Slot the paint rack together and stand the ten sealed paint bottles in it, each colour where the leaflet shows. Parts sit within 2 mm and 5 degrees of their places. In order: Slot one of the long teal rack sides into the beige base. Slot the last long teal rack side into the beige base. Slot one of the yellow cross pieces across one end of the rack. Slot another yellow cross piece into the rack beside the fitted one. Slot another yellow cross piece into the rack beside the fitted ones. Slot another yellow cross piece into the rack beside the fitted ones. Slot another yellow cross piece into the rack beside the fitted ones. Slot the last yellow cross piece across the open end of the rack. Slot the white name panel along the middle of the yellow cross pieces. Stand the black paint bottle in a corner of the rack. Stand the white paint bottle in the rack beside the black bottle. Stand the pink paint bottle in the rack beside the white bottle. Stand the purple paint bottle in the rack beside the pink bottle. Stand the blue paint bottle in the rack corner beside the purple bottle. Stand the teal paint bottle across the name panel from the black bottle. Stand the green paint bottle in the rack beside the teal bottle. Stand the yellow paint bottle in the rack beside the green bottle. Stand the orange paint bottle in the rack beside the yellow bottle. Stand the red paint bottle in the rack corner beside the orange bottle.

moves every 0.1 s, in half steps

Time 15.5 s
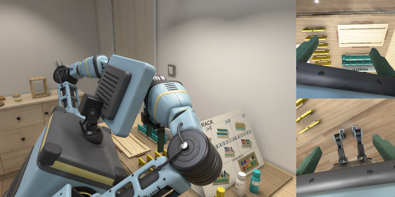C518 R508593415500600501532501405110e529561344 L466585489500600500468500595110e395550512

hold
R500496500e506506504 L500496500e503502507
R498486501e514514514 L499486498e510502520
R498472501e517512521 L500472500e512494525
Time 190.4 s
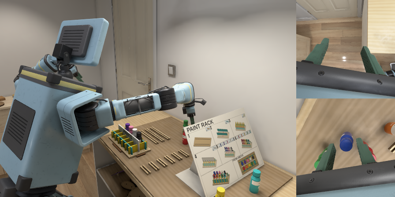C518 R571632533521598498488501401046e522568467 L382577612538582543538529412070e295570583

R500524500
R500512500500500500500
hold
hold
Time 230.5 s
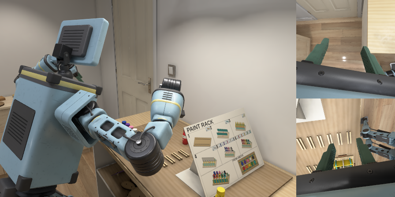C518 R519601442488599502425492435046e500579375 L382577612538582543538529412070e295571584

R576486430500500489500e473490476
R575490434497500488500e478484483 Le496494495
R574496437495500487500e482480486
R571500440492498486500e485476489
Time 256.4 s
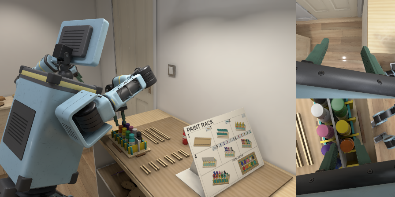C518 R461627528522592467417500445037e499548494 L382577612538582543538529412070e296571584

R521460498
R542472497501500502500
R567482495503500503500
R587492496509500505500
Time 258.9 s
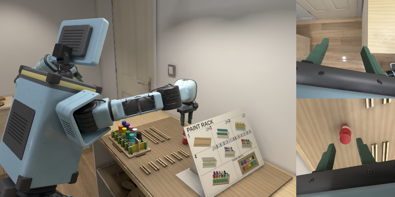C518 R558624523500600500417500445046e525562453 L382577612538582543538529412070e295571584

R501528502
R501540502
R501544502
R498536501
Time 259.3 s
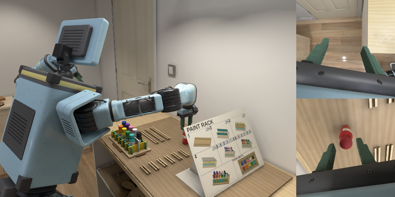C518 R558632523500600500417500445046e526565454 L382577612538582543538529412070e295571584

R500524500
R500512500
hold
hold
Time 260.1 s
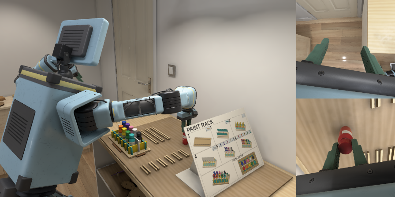C518 R558635523500600501417501445027e526567454 L382577612538582543538529412070e295571584

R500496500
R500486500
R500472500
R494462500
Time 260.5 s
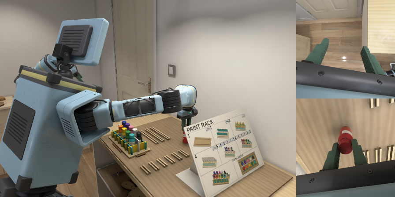C518 R558632523500600501417500445027e526566453 L382577612538582543538529412070e295571584

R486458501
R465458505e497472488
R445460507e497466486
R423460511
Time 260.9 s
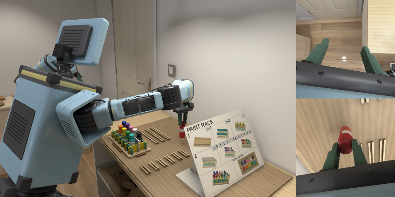C518 R551624524500600501417501445027e525560451 L382577612538582543538529412070e295571584

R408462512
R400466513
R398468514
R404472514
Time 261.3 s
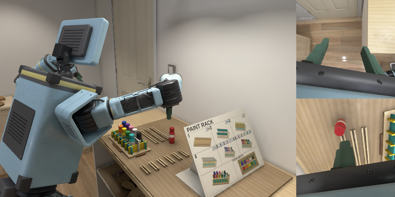C518 R530616527500600501417501445000e525554450 L382577612538582543538529412070e295571584

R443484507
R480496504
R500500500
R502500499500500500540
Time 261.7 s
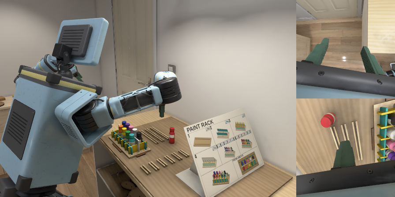C518 R522614528500600501417500445000e524553451 L382577612538582543538529412070e295571584

R508506499500500500540
R518512497500500500540
R533522496500500500532
R545532493
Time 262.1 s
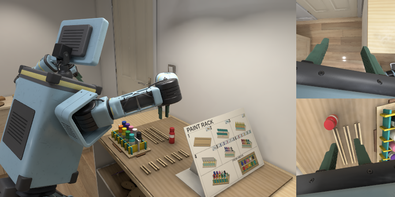C518 R526616527500600501417501445043e524555450 L382577612538582543538529412070e295571584

R549536494
R549532494
R541526495500500500500
R528518495
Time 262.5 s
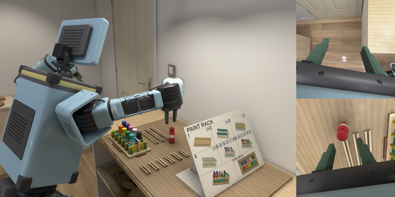C518 R536623526500600501417500445046e525559450 L382577612538582543538529412070e295571584

R514510497
hold
hold
hold
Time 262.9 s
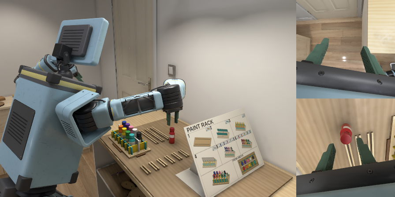C518 R538625526500600501417500445046e526560450 L382577612538582543538529412070e295571584

R498514501
R498528501
R498540501
R498542501
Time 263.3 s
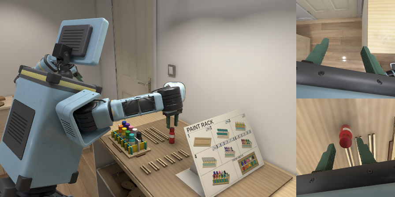C518 R538631526500600501417500445046e526562450 L382577612538582543538529412070e295571584

R500536500
R500524500
R500512500
hold
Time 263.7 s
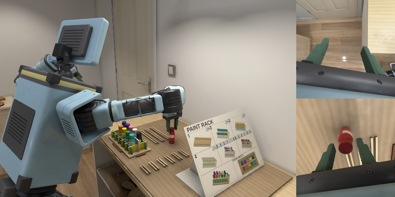C518 R538635526500600501417500445046e526565451 L382577612538582543538529412070e295571584

hold
R500500500500500500460
R500500500500500500460
R500500500500500500460
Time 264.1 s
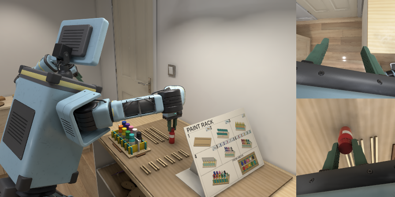C518 R538635526500600501417500445027e526565451 L382577612538582543538529412070e295571584

hold
R500496500
R500484500e498486501
R498470501
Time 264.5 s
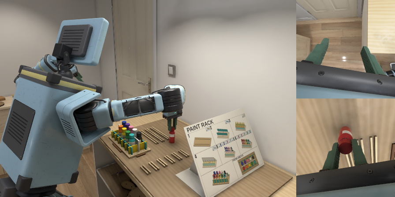C518 R538633526500600501417501445027e526564451 L382576612538582543538529412070e295571584

R493458503
R482454503
R462450506
R441450508
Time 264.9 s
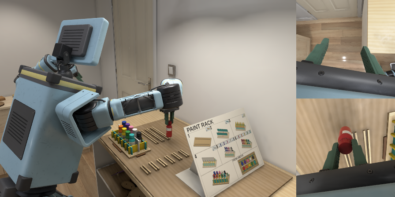C518 R532623527500600501417501445027e525559450 L382577612538582543538529412070e295571584

R423452511
R408454512
R401454515e486464520
R402456513e483460524
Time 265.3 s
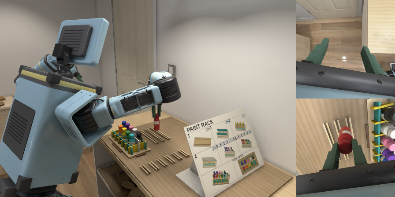C518 R515615529500600501417501445027e523552452 L382577612538582543538529412070e295571584

R402456513
R403456515
R403460515
R404460514
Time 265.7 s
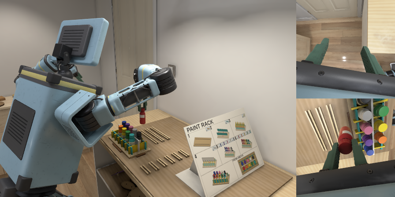C518 R491604532500600501417500445027e519545459 L382577612538582543538529412070e295571584

R408466512
R414472512e470468540
R421478512
R425484510
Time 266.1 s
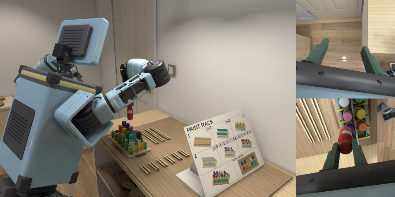C518 R474599535500600500417500445027e513539468 L382576612538582543538529412070e295571584

R433492509
R441498508
R449506507
R453516506
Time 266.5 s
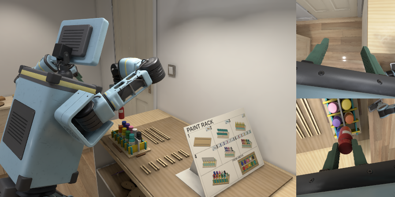C518 R460599537500600500417500445027e508537475 L382577612538582543538529412070e295571584

R462524506
R472530505e485502523
R481540501
R487550501
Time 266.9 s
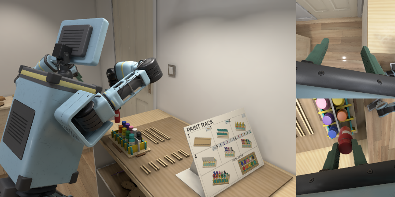C518 R454607537500600500417500445027e505538480 L382577612538582543538529412070e295571584

R494560500
R498564501
R500552500
R500536500
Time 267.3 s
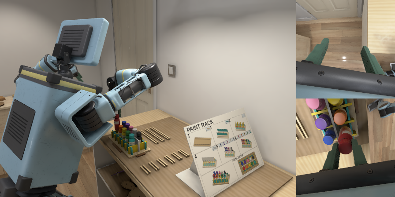C518 R454618538499600500417500445027e506544484 L382577612538582543538529412070e295571584

R500516500
R500506500
R500500500
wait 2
R503502501
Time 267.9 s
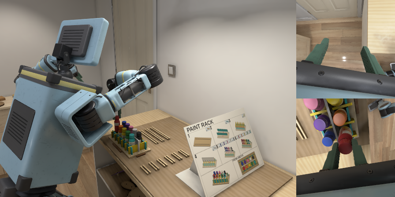C518 R454620538499600500417500445027e506545485 L382577612538582543538529412070e295571584

R505504502
R503512503
R501518502
R500526500e497506508
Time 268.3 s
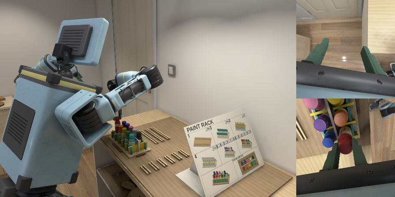C518 R454623538499600501417500445027e507546485 L382577612538582543538529412070e295571584

R499530498
R500530500
R500530500
R500526500
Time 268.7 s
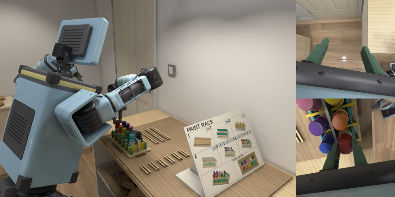C518 R454629538499600500417500445027e506549487 L382577612538582543538529412070e295571583

R500520500
R500512500
R500508500
hold
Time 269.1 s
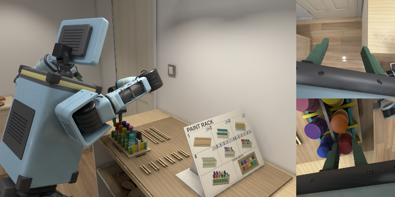C518 R454633538499600501417500445027e507551488 L382577612538582543538529412070e295571583

hold
R500502500500500500510
hold
hold
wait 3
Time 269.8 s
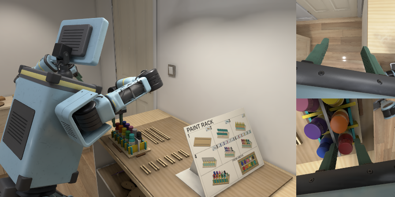C518 R454633538499600500417500445037e507551488 L382577612538582543538529412070e295571583

hold
hold
R500492500
R500478500
R501458502500500500540
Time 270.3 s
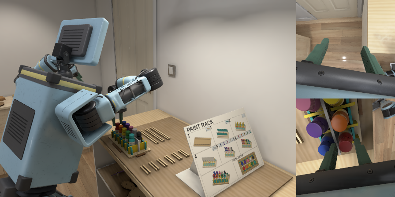C518 R454630538500600500417500445038e507550487 L382577612538582543538529412070e295571584

R502442506500500500540
R510430515500496500540
R517418528500486500540
R523410536500480500527e490468491
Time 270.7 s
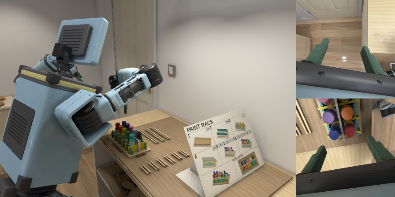C518 R457614542500600501421500439095e506544484 L382577612538582543538529412070e295571583

R526404544500476500500e487468494
R525412542500476500500e486476501
R523422538500478500500
R517444528500484500500
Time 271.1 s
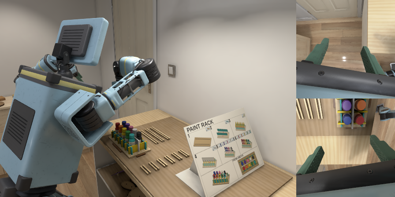C518 R462596551499600501432500427100e503539484 L382577612538582543538529412070e295571584

R512460519
R507474512500498500500
hold
hold
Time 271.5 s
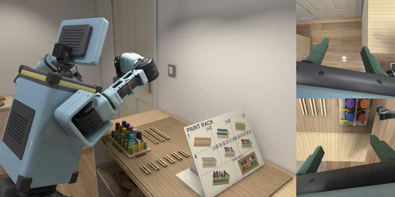C518 R463591553499600501433500425100e502537485 L382577612538582543538529412070e295571584

hold
hold
hold
hold
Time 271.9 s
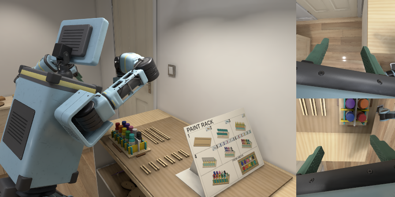C518 R463591553499600501433500426100e502537485 L382577612538582543538529412070e295571584

hold
hold
hold
hold
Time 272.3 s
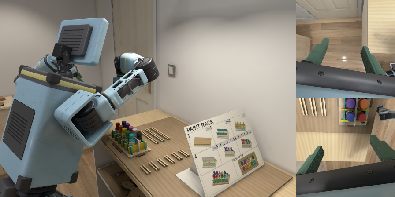C518 R463591553499600501433500426100e502537485 L382577612538582543538529412070e295571584

done
